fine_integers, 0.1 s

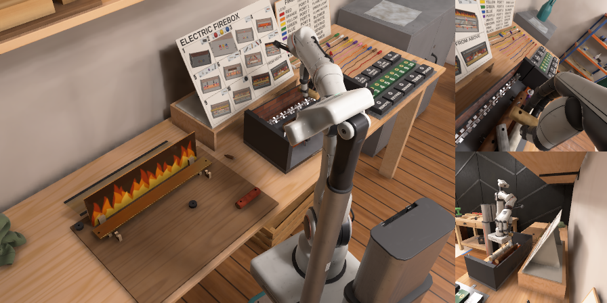R 547 -341 234, 0 4 -100, 24 -97 -4, 22, tips 21 45 176, 34 87 178, 9 88 177, -15 61 80, -31 60 73. Base. Camera -438 666 1199, 61 -40 -68, -54 -84 0
54709,-34081,23429,-30782,-3707,-42,2155,2110,4481,17641,3382,8719,17823,920,8812,17748,-1466,6121,7956,-3132,5957,7255,0,0,0

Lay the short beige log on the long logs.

54771,-37358,20034,-31010,-2641,-69,693,2667,8184,16238,3096,6840,17168,782,7297,17032,-1500,6171,7916,-3067,5947,7257,3,-3,-3
